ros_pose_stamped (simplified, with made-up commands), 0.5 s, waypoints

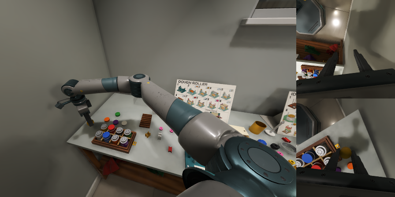R 701 4 101, 2 0 -100, 100 5 2, 40. L 435 408 269, 23 -13 -96, 50 87 0, 58. Base. Head -36 36. Camera 126 -48 610, 65 -48 -59, -59 -81 0
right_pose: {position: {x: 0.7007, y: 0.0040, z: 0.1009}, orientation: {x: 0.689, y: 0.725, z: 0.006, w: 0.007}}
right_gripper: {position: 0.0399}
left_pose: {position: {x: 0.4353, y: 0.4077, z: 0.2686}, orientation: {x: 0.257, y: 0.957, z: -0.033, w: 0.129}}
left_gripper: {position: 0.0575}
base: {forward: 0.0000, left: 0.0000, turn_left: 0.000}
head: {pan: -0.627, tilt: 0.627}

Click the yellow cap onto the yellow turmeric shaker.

right_pose: {position: {x: 0.6400, y: -0.0595, z: 0.1008}, orientation: {x: 0.737, y: 0.676, z: 0.000, w: 0.000}}
right_gripper: {position: 0.0297}
left_pose: {position: {x: 0.4353, y: 0.4072, z: 0.2689}, orientation: {x: 0.257, y: 0.957, z: -0.033, w: 0.128}}
head: {pan: -0.624, tilt: 0.627}
